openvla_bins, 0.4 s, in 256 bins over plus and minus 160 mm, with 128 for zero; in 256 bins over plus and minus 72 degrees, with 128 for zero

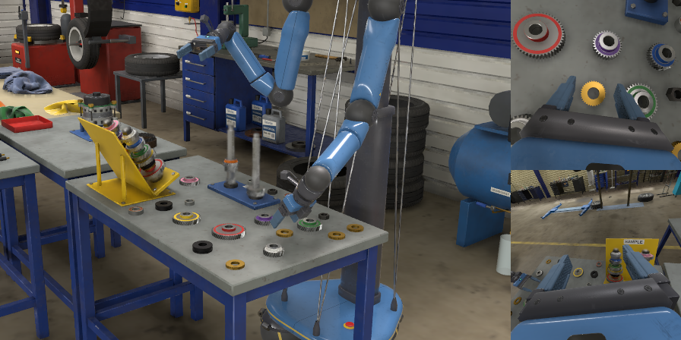R -232 -416 2408, -54 52 -66, -82 -18 54, 94. L 91 156 2085, -40 59 70, 79 -18 59, 71. Base. Camera 815, 1 -95 -30

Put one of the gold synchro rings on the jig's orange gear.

128 128 128 128 128 128 255 127 146 133 128 128 128 193 128 128 128
